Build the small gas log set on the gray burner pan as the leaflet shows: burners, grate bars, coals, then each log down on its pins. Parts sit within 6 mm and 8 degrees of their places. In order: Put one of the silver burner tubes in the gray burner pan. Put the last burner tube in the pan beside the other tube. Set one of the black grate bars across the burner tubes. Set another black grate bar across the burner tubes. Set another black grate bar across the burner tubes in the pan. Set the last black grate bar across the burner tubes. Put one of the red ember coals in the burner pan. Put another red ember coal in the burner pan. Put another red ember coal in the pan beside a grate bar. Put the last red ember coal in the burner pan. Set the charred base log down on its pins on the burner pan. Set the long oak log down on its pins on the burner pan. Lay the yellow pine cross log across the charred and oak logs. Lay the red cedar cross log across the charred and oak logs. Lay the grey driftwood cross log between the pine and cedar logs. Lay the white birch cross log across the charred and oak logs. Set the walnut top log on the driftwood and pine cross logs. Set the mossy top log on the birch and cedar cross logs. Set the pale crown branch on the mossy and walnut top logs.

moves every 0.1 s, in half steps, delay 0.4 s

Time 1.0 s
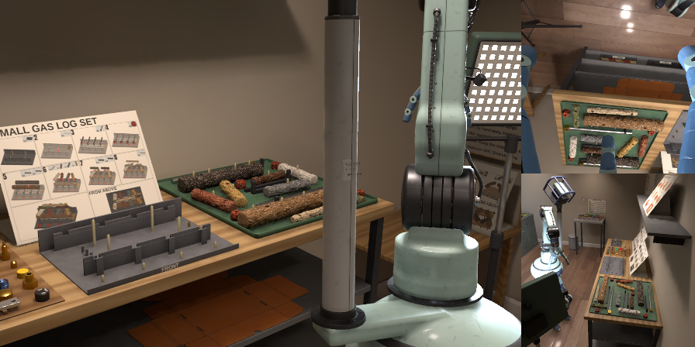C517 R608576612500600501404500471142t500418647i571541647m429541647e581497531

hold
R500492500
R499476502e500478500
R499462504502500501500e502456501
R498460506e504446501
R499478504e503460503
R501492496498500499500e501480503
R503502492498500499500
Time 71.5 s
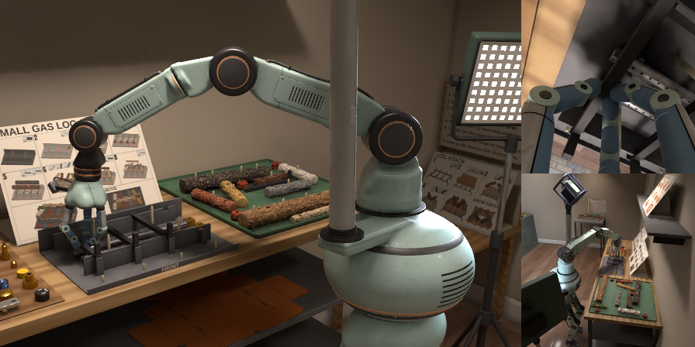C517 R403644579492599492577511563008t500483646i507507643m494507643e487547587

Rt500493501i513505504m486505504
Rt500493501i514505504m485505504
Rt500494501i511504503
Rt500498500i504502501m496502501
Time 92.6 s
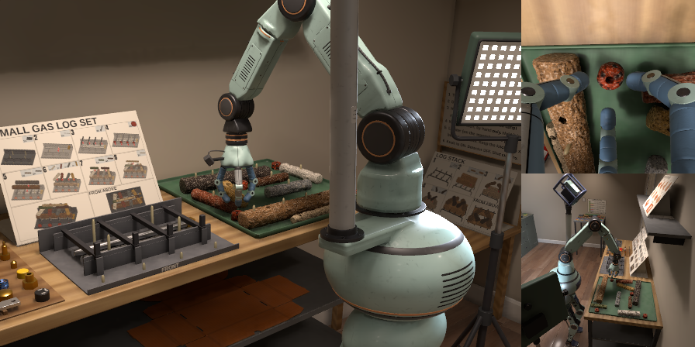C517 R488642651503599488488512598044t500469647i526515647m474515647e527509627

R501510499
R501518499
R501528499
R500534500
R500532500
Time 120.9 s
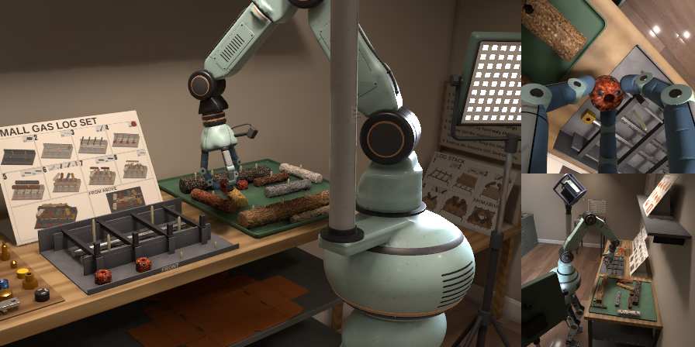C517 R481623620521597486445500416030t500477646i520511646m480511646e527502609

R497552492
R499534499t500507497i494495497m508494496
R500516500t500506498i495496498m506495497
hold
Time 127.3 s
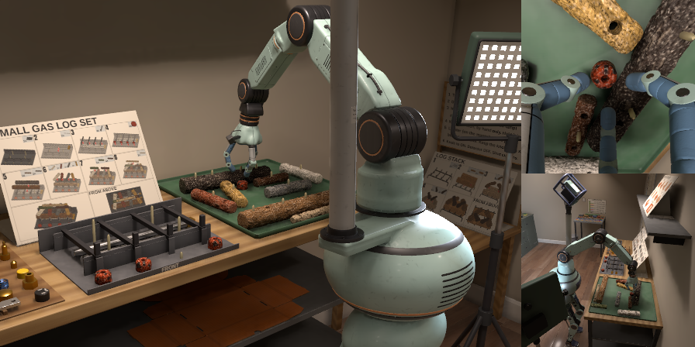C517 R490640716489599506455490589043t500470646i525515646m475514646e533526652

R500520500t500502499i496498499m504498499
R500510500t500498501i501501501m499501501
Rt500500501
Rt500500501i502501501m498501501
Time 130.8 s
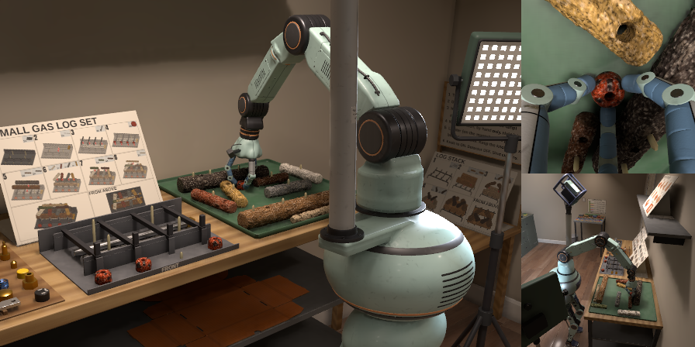C517 R490651716489599506455490589032t500477646i521512646m480512646e532532656

R488438451500476497500
R479440422501462496500
R474446398500452494500
R470458387500446494500
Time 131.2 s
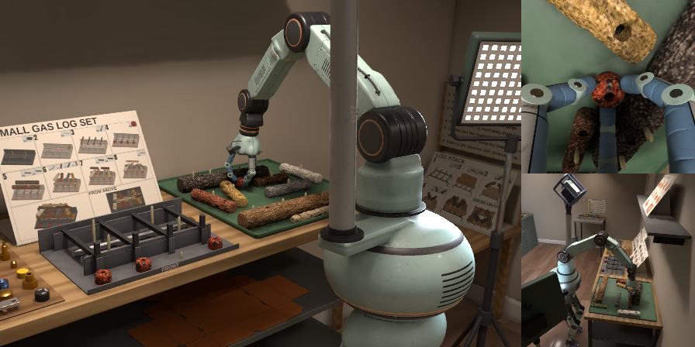C517 R490647715489599506454490588029t500478646i520511646m481511646e532530655

R470464381498442496500
R469472380498442496500
R469478380498442496500
R469482380497442497500
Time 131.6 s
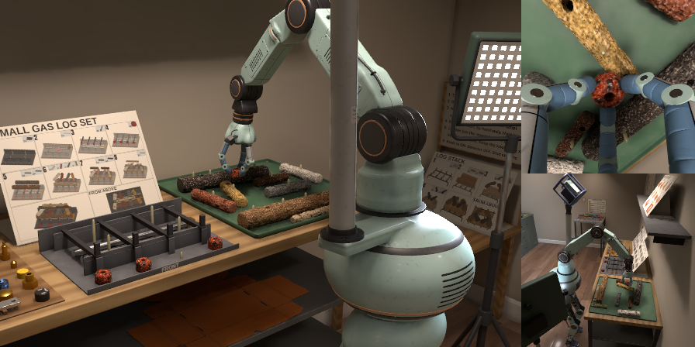C517 R485634697491600504430491570029t500478646i520511646m481511646e532518644

R469484380497442497500
R468488377497442497500
R468492377494440497500
R469494380496442499500
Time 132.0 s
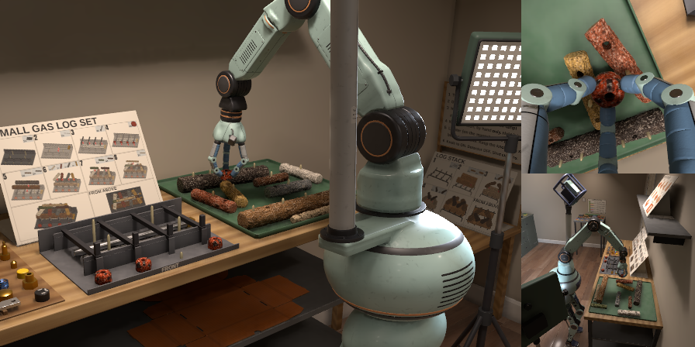C517 R479629670493600501406493534029t500478646i520511646m481511646e531508630

R467496381496442499500
R467498378494442500500
R467502378494442500500
R467506381494442503500
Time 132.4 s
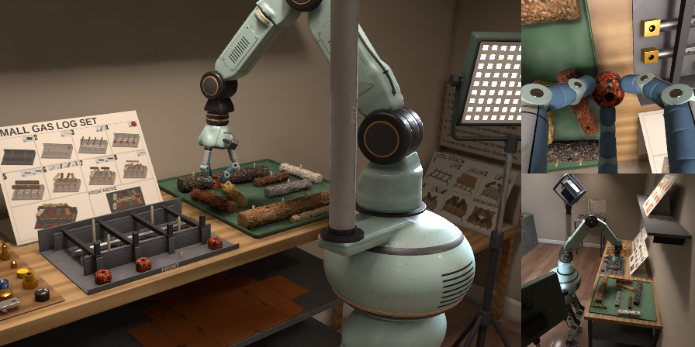C517 R472626644496600496401496490029t500478646i520511646m481511646e529503618

R467508378493442502500
R470514384493444502500
R471522395494450503500
R477530415494458503500
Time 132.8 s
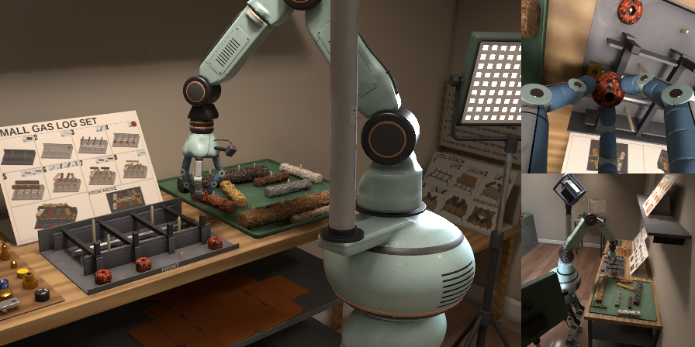C517 R465626617499600493414495449029t500478646i520511646m481511646e526502607

R484538440496470502500
R491548468496484502500
R497558489
R500552500
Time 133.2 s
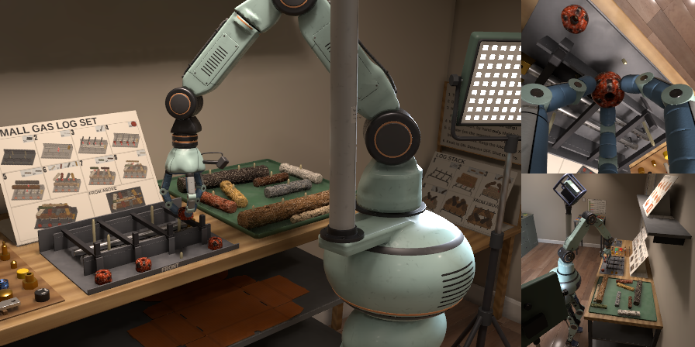C517 R458630593501599489442492419029t500478646i520511646m481511646e519505598

R500536500
R500520500
hold
hold
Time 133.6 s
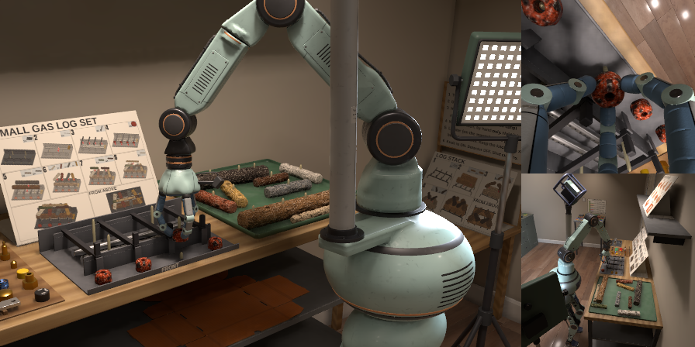C517 R457641586502599488451490414029t500478646i520511646m481511646e511511595

R503500497
R504504496503500500500
R503510497
R501516499
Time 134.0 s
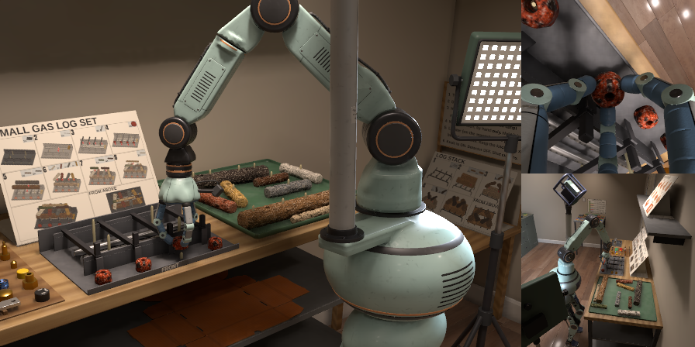C517 R456645586501599487450490414029t500478646i520511646m481511646e509514595

R500522500
R500524500
R500520500
R500514500
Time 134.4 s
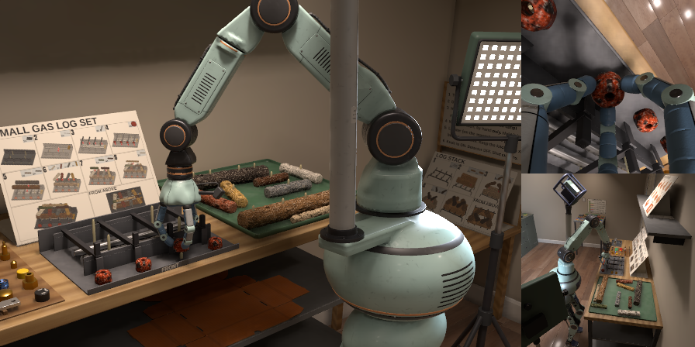C517 R457646586501599489450491414029t500478646i520511646m481511646e508514594

R500506500
hold
hold
Rt500503499i495497498m505497498
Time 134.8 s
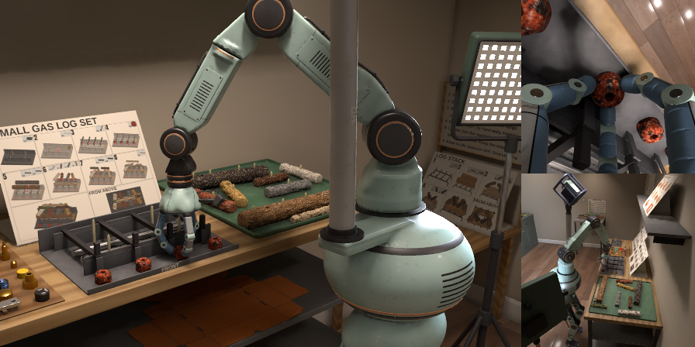C517 R457651586502599489450491414029t500478646i520511646m481511646e506517594

R500498500t500501500i499500500m501500500
Rt500498500i502501500m498501500
R500494500t500496500i503502500m496502500
R500482500t500489500i509505500m490506500
R500466500t500484500i514508500m486509500
R500444500t500487500i511507500m489507500
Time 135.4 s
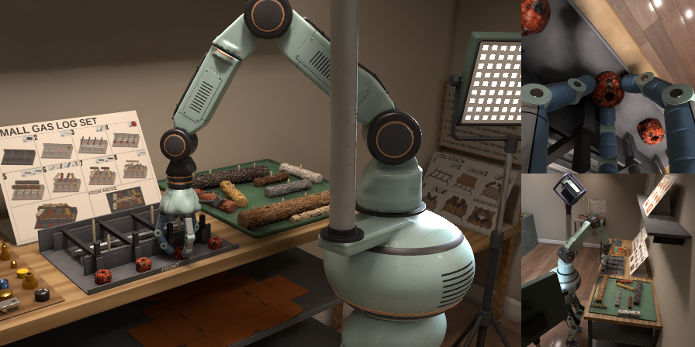C517 R457651586501599489450491414031t500477646i521512646m480511646e505517594

R500424500
R502426504500502500500
R502436513499506499500
R503450541500518497500
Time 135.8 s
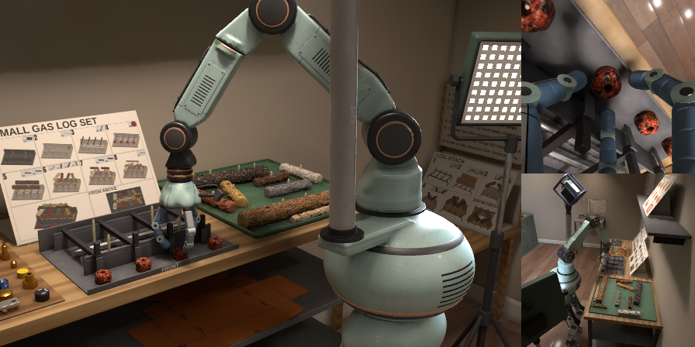C517 R457645586501599489450491414055t500464646i531517646m470517647e508515594

R506458573501532496500
R509466600501544493500
R510474617502550491500
R512480624504552493500
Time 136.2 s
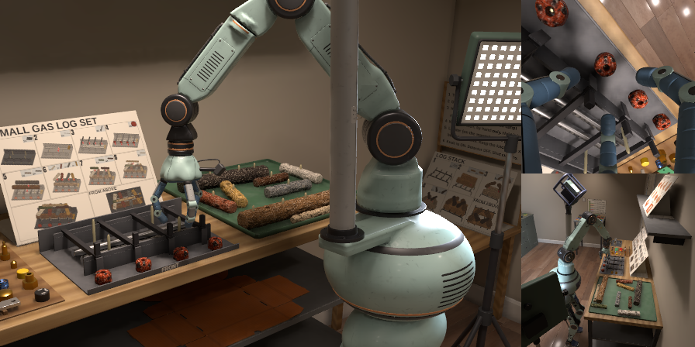C517 R457630588501599488447491416064t500460646i535520646m466520646e517507595

R512486624504554493500
R512488627504554493500
R511494616503548494500
R508498572503530497500
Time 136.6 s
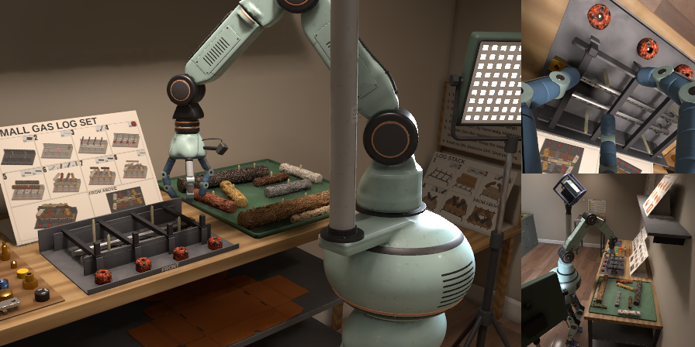C517 R460623610502599489422494438064t500460646i535520646m466520646e522504603

hold
hold
R500500497501500499500
hold
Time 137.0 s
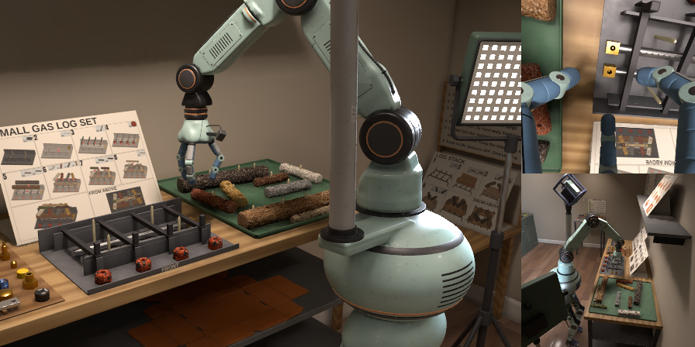C517 R462621636502599489404499471064t500460646i535520646m465520646e524505614

hold
R504498552501522499500t500494500i506503500m494504500
R509498606503546494500t500490500i509505500m491505500
R513502628503554494500m491505500
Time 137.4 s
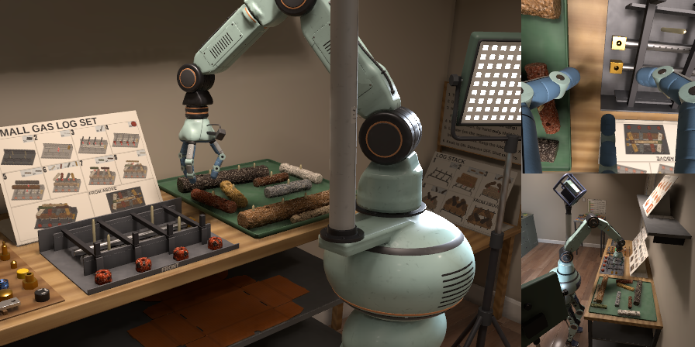C517 R463621637503599490404500473064t500460646i535520646m465520646e524506615

R512504627503554494500
R512506624504554493500
R512510627505554494500
R512514624505552494500
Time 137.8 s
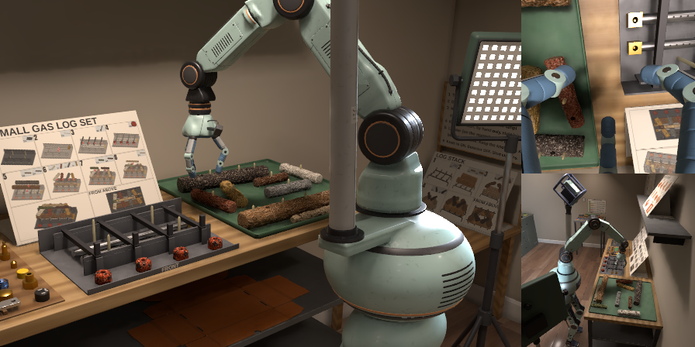C517 R464621652503599490400503494078t500453646i540523646m460523647e523508620

R513518625505554494500
R513522625504554496500
R512528621504552496500
R511538616504550496500
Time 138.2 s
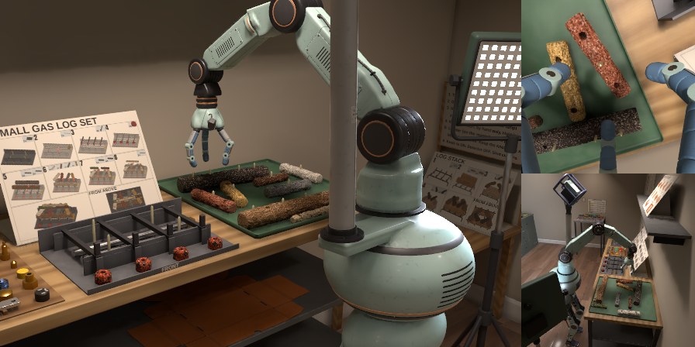C517 R467622679504600491406507534085t500450646i543525646m456525646e522517633

R509544603506544497500
R507550582506534497500
R504552558504524498500
R502544531503514500500
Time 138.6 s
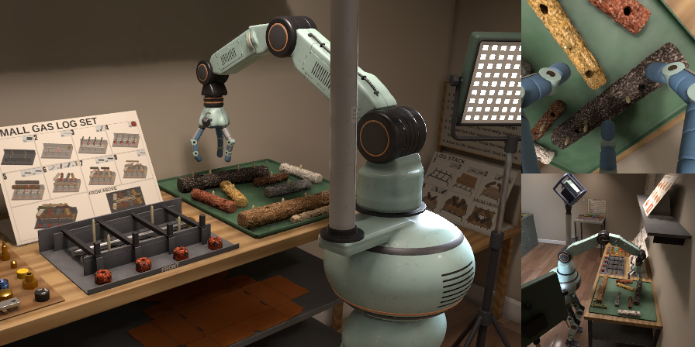C517 R470627706504600491428509569085t500450646i543525646m456525646e521533648

R501530511
R499516501
hold
hold
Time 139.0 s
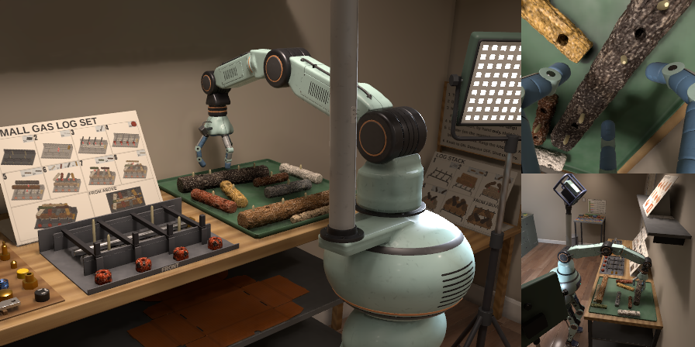C517 R472637721505600492445509583085t500450646i543525646m456525646e520554659

hold
R515510513500502500500
R528522526
R524532521500502497500
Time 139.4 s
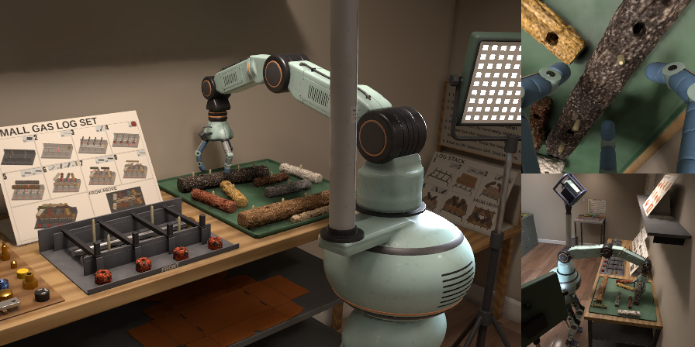C517 R472641723504600493447508584085t500450646i543525646m456525646e520557660

R512538511
R504536504
R501526501
R500512500
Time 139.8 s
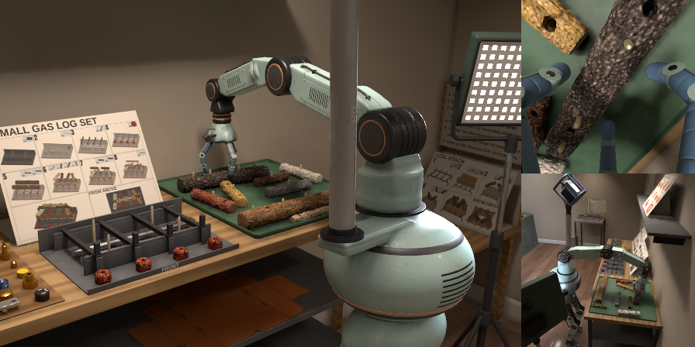C517 R475643725504600493448508585085t500450646i544525646m456525646e521559662

hold
hold
hold
Rt500512500i489494500m510494500
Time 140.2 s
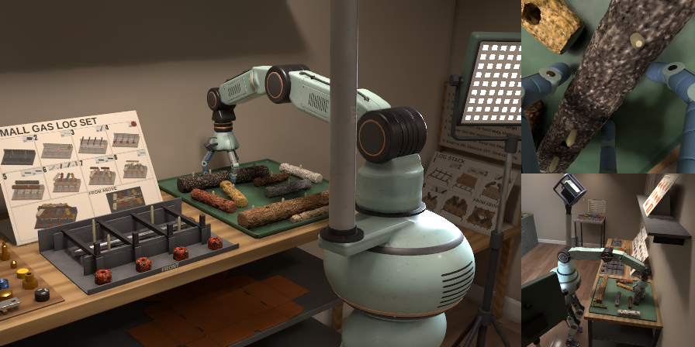C517 R476651727505600493448509585085t500450646i544525646m456525646e521565663

hold
Rt500512500i489494500m510494500
Rt500501500i499499500m502499500
Rt500506499i494495498m507495498
Rt500511497i488491496m513491496
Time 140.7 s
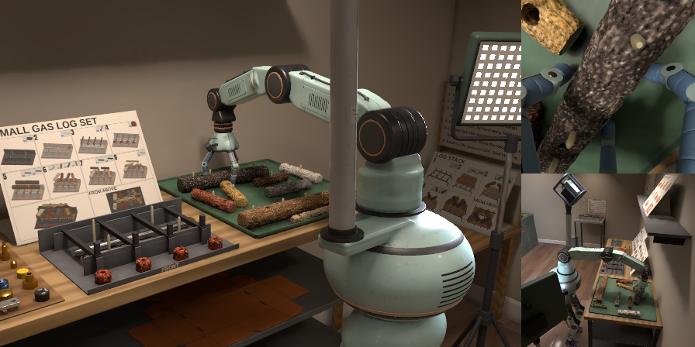C517 R476651727505600493448509585082t500452646i542524646m457525647e521565663

R500492500t500513497i486490496m515490496
R500476500t500517497i485489496m515489496
R501450493500496503500
R503424481500490503500
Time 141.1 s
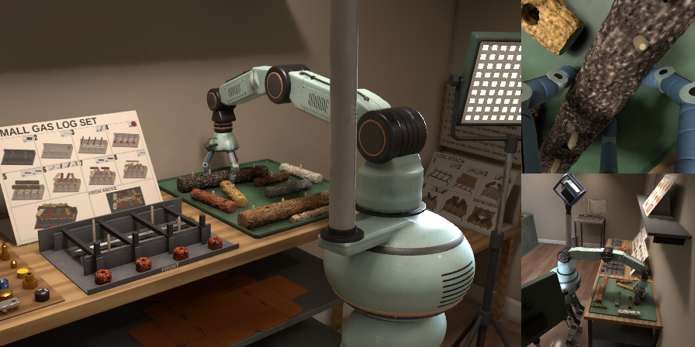C517 R476651727505600493448509585069t500457647i535522647m464522647e521565663

R504404460500478503500t500516496m506492497
R503404438500464503500i493489497m505491498
R496408418499450504500
R488418403499438504500i495489497m504492498
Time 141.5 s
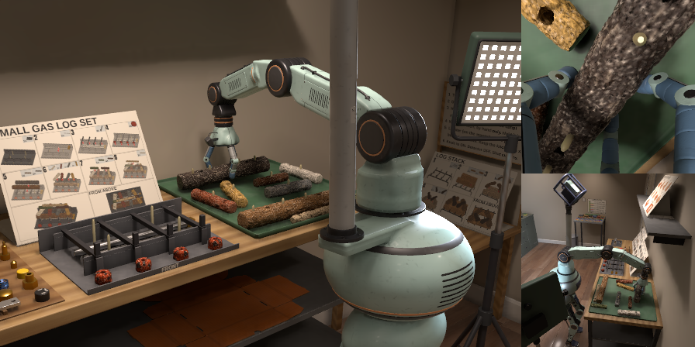C517 R476644726504600493446508584055t500458647i526521645m475519645e522560662

R479432395499430504500
R473444392499424504500
R468456393500422506500t500515497i496488498m503491498
R462464393500420506500
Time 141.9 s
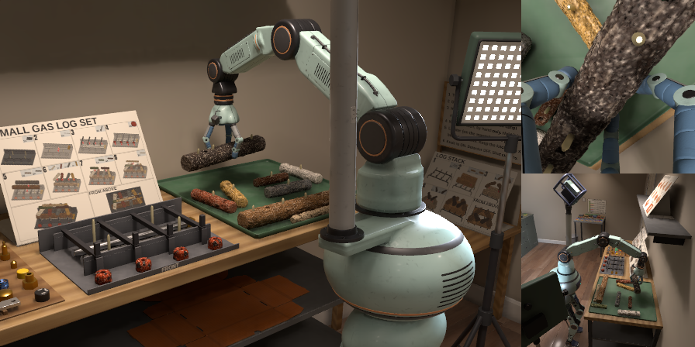C517 R476624711503600495423506564055t500458647i525521645m475519645e524535653

R461472394499420504500
R458478397499422504500m502491498
R455484400502422504500i496488497
R455488400503420503500
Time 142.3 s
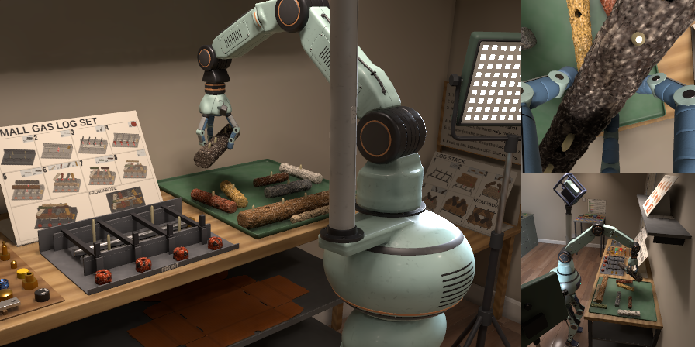C517 R470613688501600498401502512055t500458647i526520645m475519645e526516637

R454492399503420503500
R451496402503422503500
R450502403503422503500
R449506405503422500500m501491499
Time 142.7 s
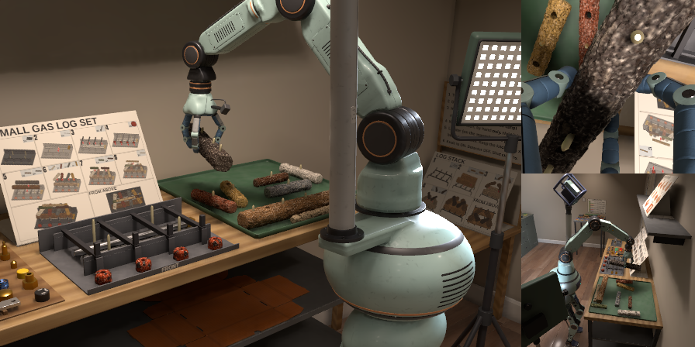C517 R461609669500600499408499461055t500458647i526520645m475519645e526509624

R447510406504422501500
R443516405504420501500
R440522408504420501500
R436526413506422500500i497488497
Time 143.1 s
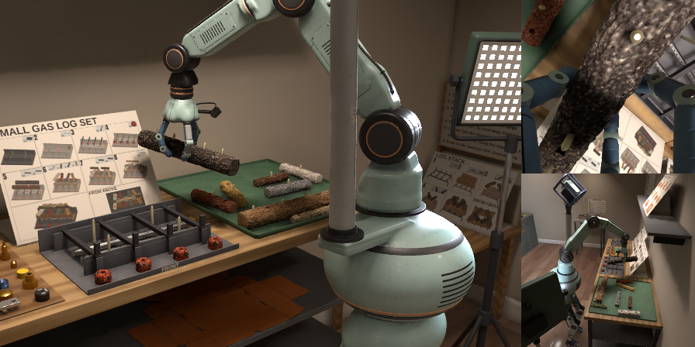C517 R449609645497600502453501412055t500457647i526520645m476519645e523507614

R432534420506426500500
R430544428506428500500
R436550442506438500500
R447552460504456501500
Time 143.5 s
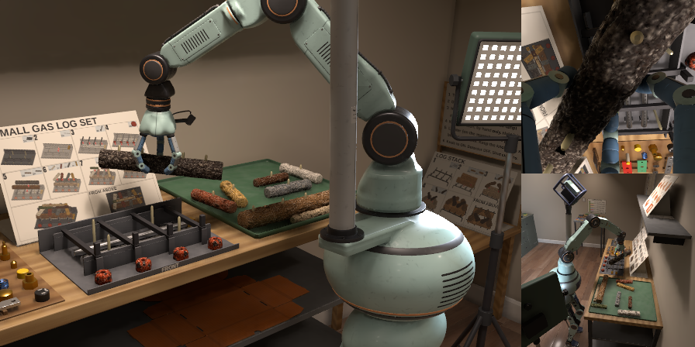C517 R438613627496600504504504400055t500457647i526520645m475518645e515510606

R465546479501474501500
R484534494501488501500
R494520500t500516496m500490498
hold
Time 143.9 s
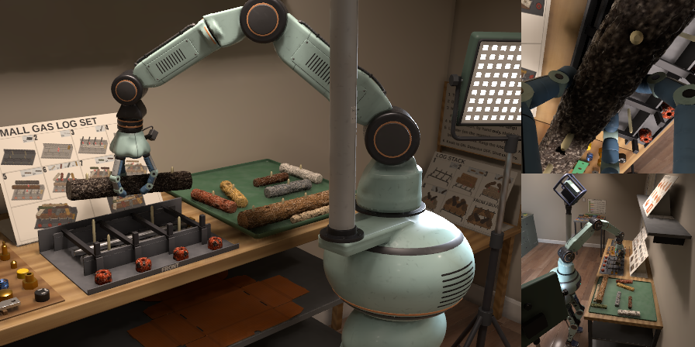C517 R422624610494600506557508418055t500457647i526519645m475518645e504520599

R500500500
Rt500517496i497487497m501490498
hold
R501498501507500501500i497486497
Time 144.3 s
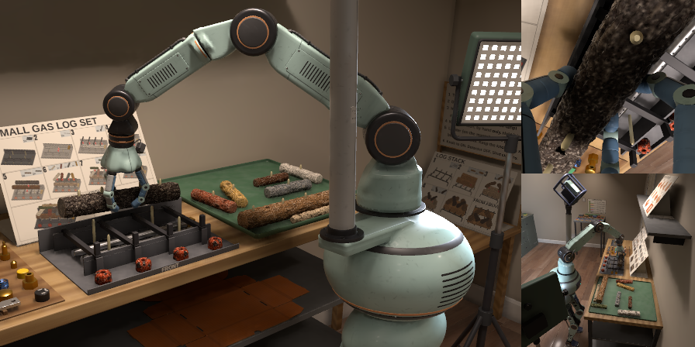C517 R418631608494600507564509424055t500457647i526519645m475518645e498527598

R504500501517498505500t500518496
R506502497520498505500
R504506496516498503500
R501514499509500502500
R501522501
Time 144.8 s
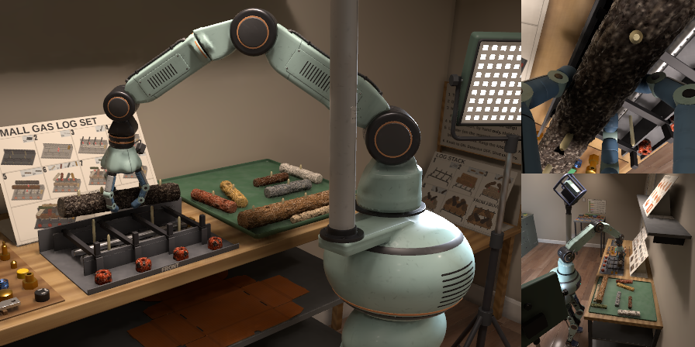C517 R418631608493599509564511424055t500457647i526519645m475518645e498526598

R501526501
R500528500
R501526499
R501518499
